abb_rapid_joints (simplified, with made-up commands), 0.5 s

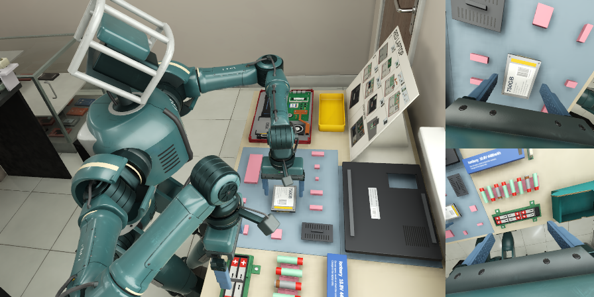R joints 114 71 -82 114 -68 115 -131, 351 -325 254, -1 0 -100, 0 -100 0, 110. L joints 89 20 -94 102 89 -86 -7, 409 25 43, 0 0 -100, -100 -3 0, 88. Torso joints 266. Base. Camera 507 -690 866, -26 71 -66, 97 21 -15
T_ROB_R: MoveAbsJ [114.2,70.5,-81.8,113.7,-68.2,114.8,-131.3], v10, fine, tool0;
T_ROB_R: g_MoveTo 110.0;
T_ROB_L: MoveAbsJ [89.2,20.4,-93.9,102.1,88.6,-86.0,-6.8], v10, fine, tool0;
T_ROB_L: g_MoveTo 88.4;
Set_torso [266.0];
Set_base [0.0,0.0,0.0];

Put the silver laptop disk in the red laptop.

T_ROB_L: MoveAbsJ [87.4,20.3,-95.2,101.8,86.2,-84.5,-6.7], v40, fine, tool0;
Set_base [-0.1,0.0,0.0];
